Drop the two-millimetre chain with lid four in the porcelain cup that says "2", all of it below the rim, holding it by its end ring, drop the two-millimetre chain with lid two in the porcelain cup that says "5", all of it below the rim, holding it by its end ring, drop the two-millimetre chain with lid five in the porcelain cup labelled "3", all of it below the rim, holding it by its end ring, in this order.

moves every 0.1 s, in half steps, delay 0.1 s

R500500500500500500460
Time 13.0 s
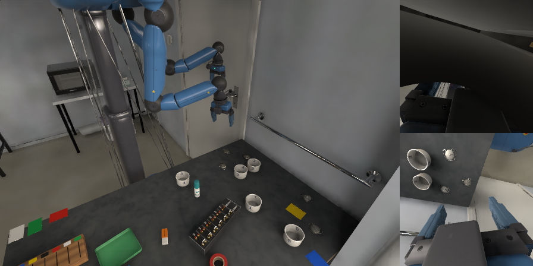C533 R529637484514598513418503558094e444598470 L528615572500600500558500418094e452582564

R508506499497490497460
R520518495492476493460
R533530492488460488500
R547542488484446483500
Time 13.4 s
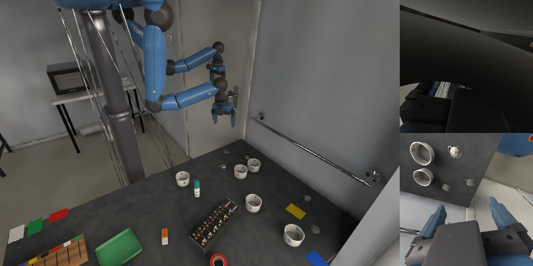C533 R533641483516598511410510542081e446598470 L528615572500600500558500418094e452582564

R555550486478434481460
R560556486474428481460
R560560488470424483463
R561560490468424482500
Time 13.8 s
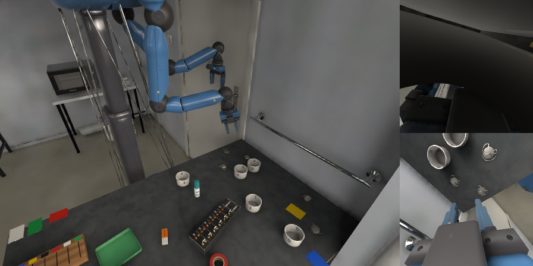C533 R546653481526597504404526487024e452599470 L528615572500600500558500418094e452582564

R558560492466424482500
R553562496463426486500
R549564498462426489500
R544568500460426489500
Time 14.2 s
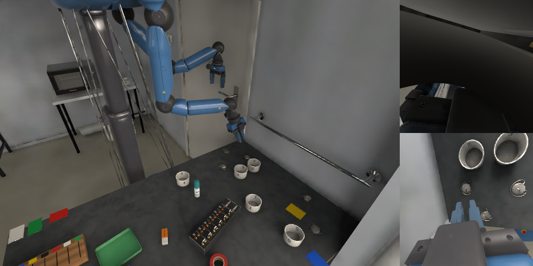C533 R558667480536593496431524432016e459599471 L528615572500600500558500418094e452582564

R534566502461434491500
R523558503466442493500
R512546503473456494500
R506532504480470496500
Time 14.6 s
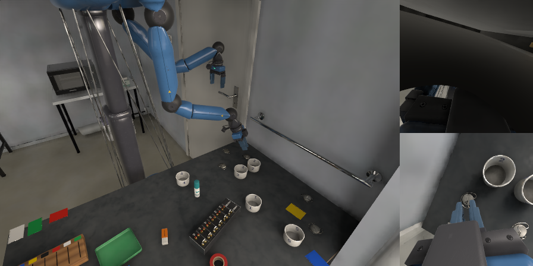C533 R564680480544589490468505405016e465599472 L528616572500600500558500418094e452582564

R501518502488482499500
hold
hold
R498502501
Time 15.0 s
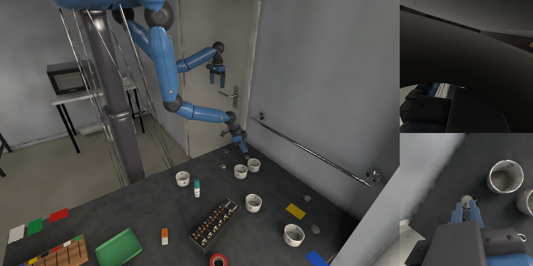C533 R564682481546588489476500403016e466599472 L528615572500600500558500418094e452582564

R498512501
R499522498
R499528498
R499534498
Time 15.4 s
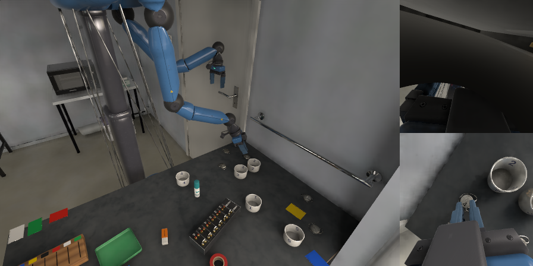C533 R564687480546588489476501403016e467599472 L528615572500600500558500418094e452582564

R500532500
R500524500
R498516501
R498510501
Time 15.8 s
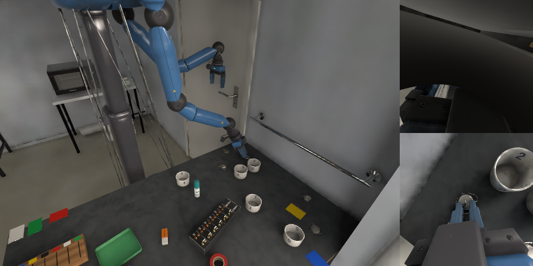C533 R564693480546588489476501403016e471599473 L528615572500600500558500418094e452582564

hold
hold
R499504498500500500496
hold
hold
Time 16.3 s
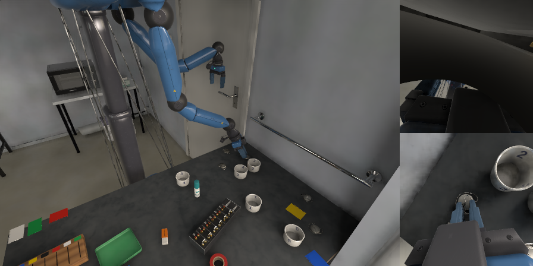C533 R564693480546588489476501403015e471599473 L528615572500600500558500418094e452582564

hold
R497504499498500501497
hold
hold
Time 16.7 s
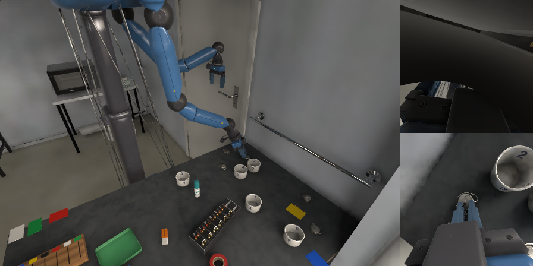C533 R564693480546588489476500403011e471599473 L528615572500600500558500418094e452582564

R499504498501500502497
hold
hold
R501484497
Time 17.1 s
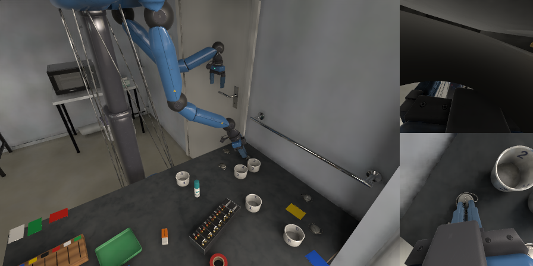C533 R564693480546588489476501403011e471599473 L528615572500600500558500418094e452582564

R507462497499498503500
R515434495500498504500
R521412493501498506500
R520402491502496505500
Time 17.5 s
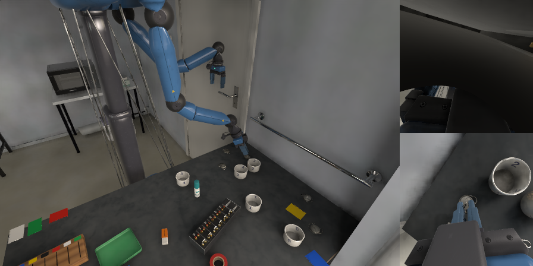C533 R567682480544589490477500403011e468599472 L528616572500600500558500418094e452582564

R516400491502496504500
R511398491500498504500
R508398488501498506500
R509402485501498506500
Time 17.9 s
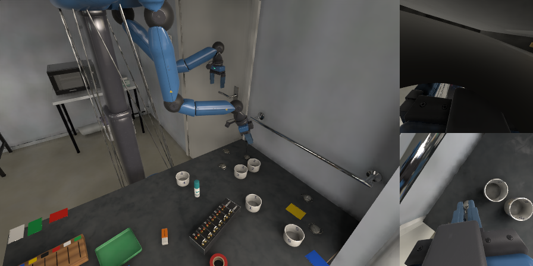C533 R570660478541591492479500402011e467599472 L528615572500600500558500418094e452582564

R509410481500498504500
R511424475502498504500
R510440469502498504500
R510456463499498503500
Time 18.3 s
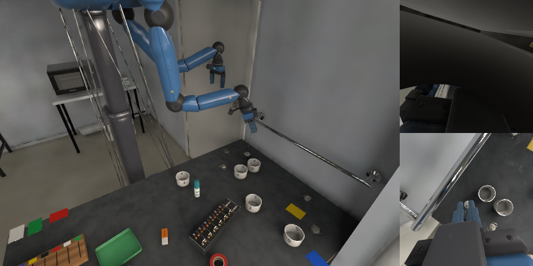C533 R572642473538592493481501402011e471599472 L528615572500600500558500418094e452582564

R507470457
R508484455500498500500
R506494456
R505500458500498500500
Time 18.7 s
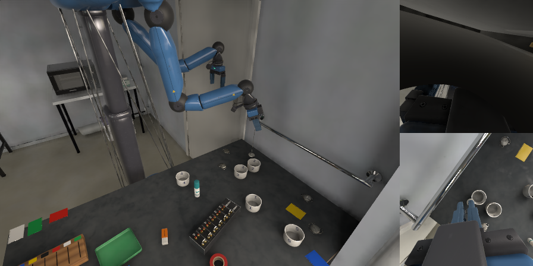C533 R574636464537593494483501401011e474598470 L528615572500600500558500418094e452582564

R506500464
R505498472499498498500
R503498477
R502500484500498500500
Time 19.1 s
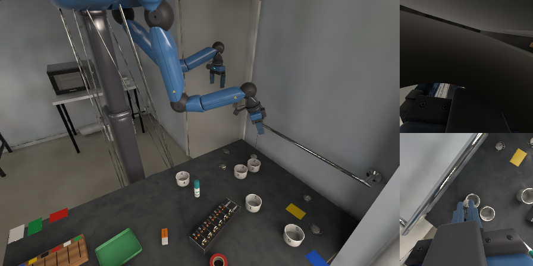C533 R575636456538592495485501401011e475598469 L528615572500600500558500418094e452582564

R501500488500498500500
R499500494
hold
hold
